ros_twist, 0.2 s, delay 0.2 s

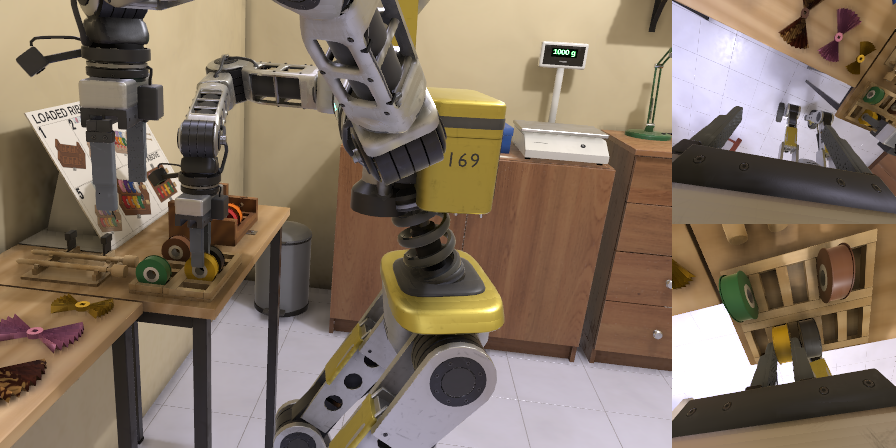R 329 -79 56, 0 0 -100, -17 -98 0, 20. L 363 233 268, 0 0 -100, 0 -100 0, 110. Base. Camera 160 914 458, -6 -95 -31, -100 4 6

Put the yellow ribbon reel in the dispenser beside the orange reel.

right_twist: {linear: {x: -0.001, y: -0.020, z: 0.166}, angular: {x: 0.00, y: 0.00, z: 0.00}}
right_gripper: {position: 0.000}
left_twist: {linear: {x: 0.000, y: 0.000, z: 0.000}, angular: {x: 0.00, y: 0.00, z: 0.00}}
left_gripper: {position: 0.110}
cmd_vel: {linear: {x: 0.000, y: 0.000}, angular: {z: 0.00}}
